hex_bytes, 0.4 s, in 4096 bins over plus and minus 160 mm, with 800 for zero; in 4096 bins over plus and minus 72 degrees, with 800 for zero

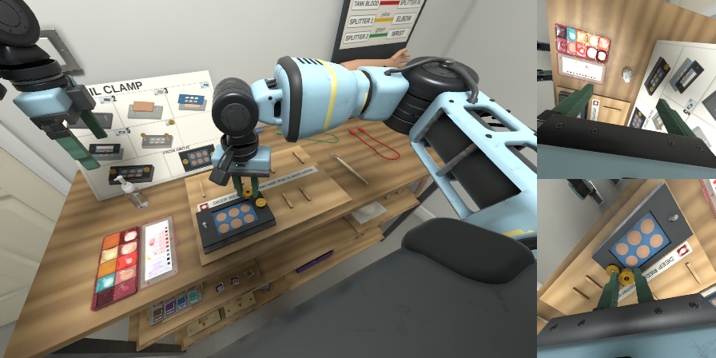R -51 334 280, 1 100 0, -100 1 7, 26. L -367 226 312, 0 100 -1, -44 1 90, 110. Base. Head -24 46. Camera 434, 0 72 69, 100 0 0

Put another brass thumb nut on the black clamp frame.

A71BEA8317F3808455DCF800800800800800800000800800800800800
